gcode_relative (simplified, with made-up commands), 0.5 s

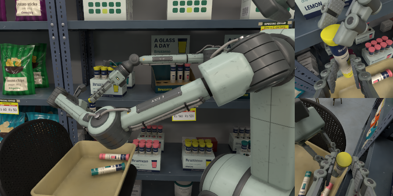R 767 208 769, 38 65 -66, 86 -50 0, 33. L 766 230 691, 42 -72 -55, -87 -49 -1, 27. Camera -111 674 1028, 72 -64 -26, -67 -75 0

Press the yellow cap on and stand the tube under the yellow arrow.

T1 G91 G1 X0.0 Y0.3 Z4.6 A-0.1 B-0.2 C0.3 S54.8
T2 G91 G1 X0.1 Y0.2 Z-0.1 A0.0 B0.0 C0.0 S16.9
